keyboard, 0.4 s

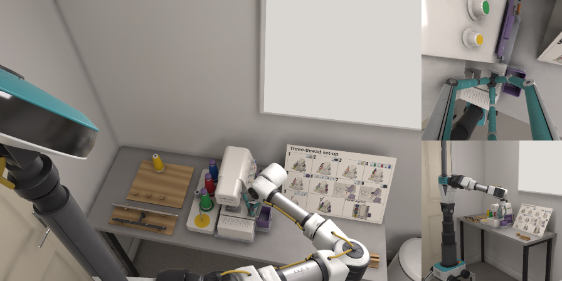R 40 1400 789, -26 96 14, 82 29 -49, 16, tips 0 -12 196, 13 8 198, -14 10 198. Base. Camera 2281, -7 77 64, 100 9 0

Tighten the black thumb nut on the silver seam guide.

> d2 r8 s1 i9 q33 l5 z5 thumb 0 -5 0 index 9 6 2 middle -9 6 2
